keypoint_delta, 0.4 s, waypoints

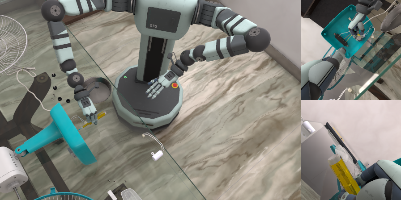R -129 1075 503, 21 86 -46, 42 -51 -75, 0, tips 14 35 103, 15 42 104, 5 39 51, -9 36 47. L 147 1032 659, -21 96 -20, 69 29 66, 24, tips 47 -87 62, 23 -122 80, 4 -126 89, -15 -121 82. Camera 1133, 9 86 51, 99 -11 0

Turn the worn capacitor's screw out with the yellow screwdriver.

R515489472459521562463533559t503529483i505475484m500499501r500500500 L500500500t500500501i500500500m500497496r500500500
